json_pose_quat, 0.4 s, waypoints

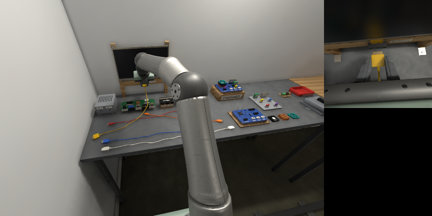R 763 118 117, 52 0 -86, 0 -100 0, 27. Base. Head -10 40. Camera 16 135 540, 75 -13 -64, -17 -99 0
{"arm": {"position": [0.763, 0.118, 0.117], "rotation": [0.001, 0.963, 0.000, 0.268], "gripper": 0.027}, "base": [0.000, 0.000, 0.000], "head": [-0.173, 0.699]}

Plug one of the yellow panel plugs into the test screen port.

{"arm": {"position": [0.779, 0.117, 0.117], "rotation": [0.001, 0.965, 0.001, 0.264], "gripper": 0.000}, "head": [-0.180, 0.699]}
